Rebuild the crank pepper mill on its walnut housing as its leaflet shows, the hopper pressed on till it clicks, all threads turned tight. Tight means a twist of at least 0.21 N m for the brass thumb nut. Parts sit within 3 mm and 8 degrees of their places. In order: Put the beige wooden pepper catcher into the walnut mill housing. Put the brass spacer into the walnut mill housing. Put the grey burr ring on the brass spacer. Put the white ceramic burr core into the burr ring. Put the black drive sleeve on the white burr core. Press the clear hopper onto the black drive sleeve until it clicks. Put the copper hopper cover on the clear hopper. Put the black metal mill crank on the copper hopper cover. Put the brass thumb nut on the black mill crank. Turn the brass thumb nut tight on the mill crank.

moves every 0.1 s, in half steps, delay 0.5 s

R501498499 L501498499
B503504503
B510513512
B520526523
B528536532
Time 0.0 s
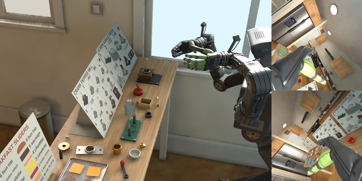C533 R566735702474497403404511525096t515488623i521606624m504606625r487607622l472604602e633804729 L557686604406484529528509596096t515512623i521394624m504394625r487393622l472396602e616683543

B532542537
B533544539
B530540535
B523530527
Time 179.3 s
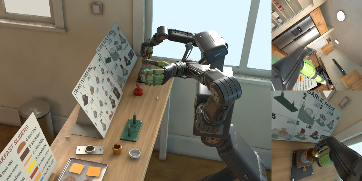C533 R518779764498600499448500585020t515530624i524565626m506564625r490540557l479540552e603748757 L509686572401484504502509600096t515512623i521394624m504394625r487393622l472396602e580682528

R499496499500606497500e422422461
R500496500501592499500e436434462
R499494499501550499500
hold
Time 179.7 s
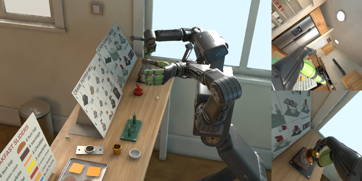C533 R518779764497600499526501597020t515529624i524565626m506564625r490541557l478541551e584736755 L508686572401484504502509600096t515512623i521394624m504394625r487393622l472396602e580682528

R500496500500502500500
hold
hold
R500496500500498500500t502510498i499495499m500495499
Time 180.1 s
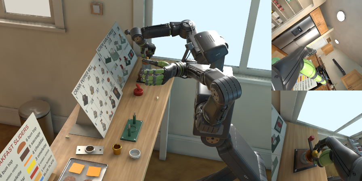C533 R518780763498600500580501560020t515529624i524565625m506563625r490543556l478542551e572724748 L508686572401484504502509600096t515512623i521394624m504394625r487393622l472396602e580682528

R500496500500494500500t500501500i500499500m500499500
R500496500500484500500t500498500i500502500m500502500
R501496499500468500500t500496500i500504500m500504500
R501498499500434500500t500496500i500504500m500504500
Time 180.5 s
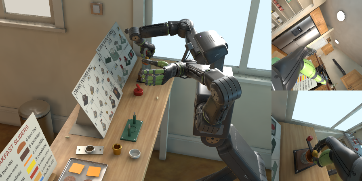C533 R518780763498600500582501558020t515529624i524565625m506563625r490543556l478542551e572724748 L508686572401484504502509600096t515512623i521394624m504394625r487393622l472396602e580682528

R500498497500404500500m500503500
R502498496500388500500m500502500r500499504l500499503e584560533
R503498494500386500500e591588532
R504498499500388500500t501500500m500501500r500498507l501498506
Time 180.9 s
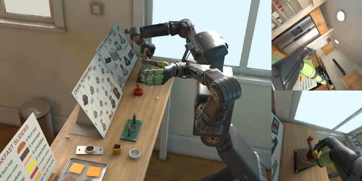C533 R518779764498600500576502564024t514527625i524566625m506565626r490543556l478542551e573724749 L508686572401484504502509600096t515512623i521394624m504394625r487393622l472396602e580682528

R503498500500388500500l500499504
R501498499500386500500r500500504l500500503
R500500497501386501500r500500502l500500502
R500498497501390501500r500500502
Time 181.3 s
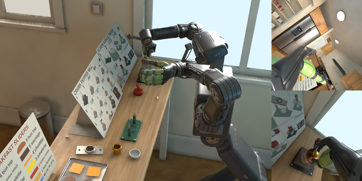C533 R517779763498600499516501599030t514524625i524569625m506569626r490542558l478541552e586731754 L508686572401484504503509600096t515512623i521394624m504394625r487393622l472396602e580682528

R501498499500394500500
R499500499499396499500r500500502l501500501
R497500500497396500500
R497498500499394501500
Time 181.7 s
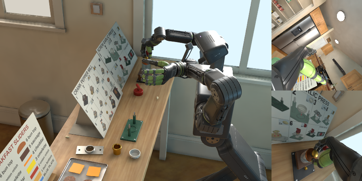C533 R518779764499600499437500578031t515524625i524569625m506569626r490541564l478540557e605750756 L509686572401484504503509600096t515512623i521394624m504394625r487393622l472396602e580682528

R499498499499394501500l500499501
R499498499500390500500r500499500
R497498500500388500500e416428502
R496496498500412503500
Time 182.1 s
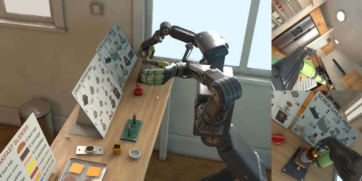C533 R519779764500600499400500501031t515524625i524569625m506569626r490541566l479540559e612756755 L509686572401484504502509600096t515512623i521394624m504394625r487393622l472396602e580682528

R496494498500456503500
hold
R503498497
hold
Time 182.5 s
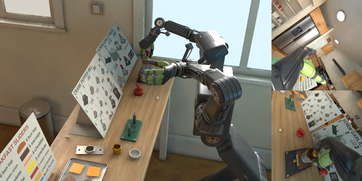C533 R519780764500600499430499428031t515524625i524569625m506569626r490540566l479539560e599745757 L509686572401484504502509600096t515512623i521394624m504394625r487393622l472396602e580682528

Rt500506500i500495500m500494500
R501498499500502500500
R501498499500504500500i500494500m500494500
R501498499500506500500t500505500i500494500m500500499
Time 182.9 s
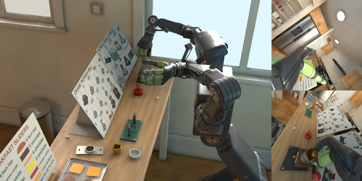C533 R518779764499600499446498416031t515524625i524569625m506569626r490540566l479539560e594741756 L508686572401484504502509600096t515512623i521394624m504394625r487393622l472396602e580682528

R501500499500512500500t500505499i499497499m500496498
R501500499500520500500t501515495i498493497m500491496r500501498l500501498
R501498499501538499500t502518494i498492497m500488496r500500497l501500497
R501498499501562499500t503519493i498490497m499487495
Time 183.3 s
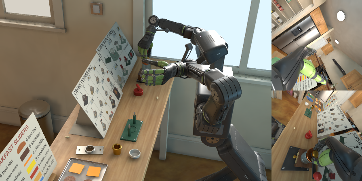C533 R518779764499600499445498417023t515528625i524566626m506567626r490540566l479539560e595741756 L508686572401484504502509600096t515512623i521394624m504394625r487393622l472396602e580682528

R501498499500560500500t503521493i498489497m499486495r500500497l501501497
R501496499500532503500t504523491i498487496m499485494r500500497l501501498
Rl500500498
Rt504522492r500500497l500500498
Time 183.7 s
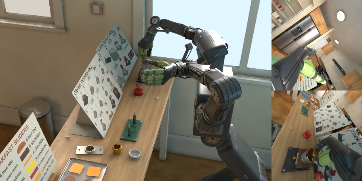C533 R518779764499600499431499427020t514531624i524564625m507566626r490540565l479539558e599744757 L508686572401484504502509600096t515512623i521394624m504394625r487393622l472396602e580682528

Rl500500498
R499498499500512500500
R500498497501532499500r500501497l500501498
R501498499501546499500
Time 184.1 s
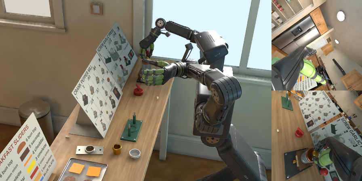C533 R518779764498600499414498449019t514532624i524564625m506566626r490540561l479540555e605750756 L508686572401484504502509600096t515512623i521394624m504394625r487393622l472396602e580682528

R501498499500552500500
R501496499500540500500m500487495r499501499l500501499
R501496499500520500500
hold
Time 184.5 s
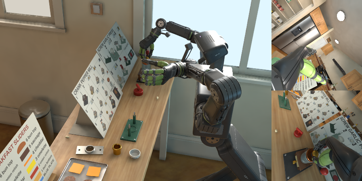C533 R518779764498600499411498454018t516531624i525564625m506565625r491540559l479540553e606750756 L508686572401484504502509600096t515512623i521394624m504394625r487393622l472396602e580682528

Rt502522492r500502499
hold
R501498499500510500500
R501498499500532500500
